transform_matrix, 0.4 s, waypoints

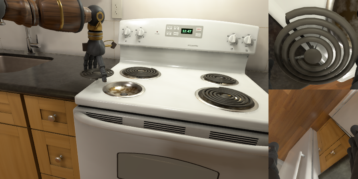R 699 -236 200, 0 0 -100, 0 100 0, 126, tips 0 -75 145, 23 74 147, 0 74 147, -23 74 147. L 461 632 55, 0 4 -100, 0 -100 -4, 126, tips 0 86 139, 23 -83 141, 0 -85 140, -23 -82 141. Camera 195 -93 294, 50 78 -38, 85 -53 3
right matrix: -1.000 -0.001 0.000 0.699 -0.001 1.000 -0.001 -0.236 0.000 -0.001 -1.000 0.200; gripper: 0.126; thumb: 0.000 -0.075 0.145; index: 0.023 0.074 0.147; middle: 0.000 0.074 0.147; ring: -0.023 0.074 0.147
left matrix: 1.000 -0.003 -0.002 0.461 -0.003 -0.999 0.040 0.632 -0.002 -0.040 -0.999 0.055; gripper: 0.126; thumb: 0.000 0.086 0.139; index: 0.023 -0.083 0.141; middle: 0.000 -0.085 0.140; ring: -0.023 -0.082 0.141

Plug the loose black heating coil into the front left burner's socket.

right matrix: -1.000 0.000 0.000 0.699 0.000 1.000 -0.001 -0.237 0.000 -0.001 -1.000 0.200
left matrix: 1.000 -0.004 -0.008 0.510 -0.003 -0.999 0.051 0.569 -0.008 -0.051 -0.999 0.055; thumb: 0.000 0.070 0.146; index: 0.023 -0.075 0.144; middle: 0.000 -0.073 0.145; ring: -0.023 -0.075 0.145
